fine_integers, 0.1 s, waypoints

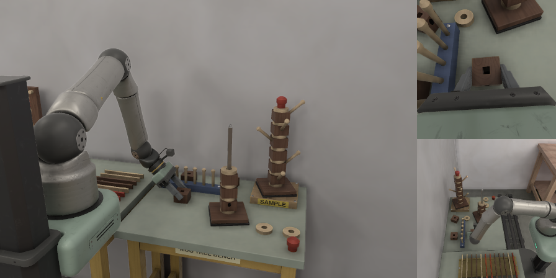R 552 -112 750, 3 -69 -72, -100 -4 0, 54. Base. Camera -635 -524 1391, 92 24 -32, 25 -97 1
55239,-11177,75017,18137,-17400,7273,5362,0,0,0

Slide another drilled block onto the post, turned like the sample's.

55186,-11262,76317,18090,-17432,7244,4362,1,-61,0
